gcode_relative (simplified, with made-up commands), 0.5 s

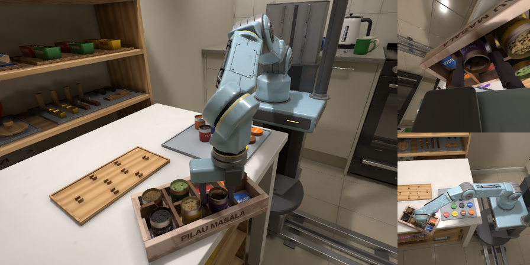R 746 132 57, 0 0 -100, 63 -77 0, 47. Base. Camera 1078 299 400, -72 -52 -46, -56 82 -3

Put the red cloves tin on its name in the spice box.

G91 G1 X-13.1 Y-7.7 Z33.3
